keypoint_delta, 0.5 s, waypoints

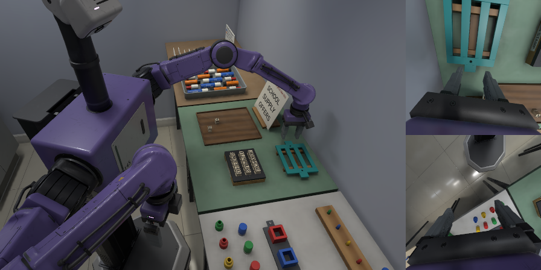R -89 583 309, 0 100 0, 25 0 97, 94. L 378 744 792, 0 100 0, -100 0 -2, 48. Base. Camera 819, 1 69 73, 100 -1 0

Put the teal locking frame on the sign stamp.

R500500500 L507553512500500495500499506
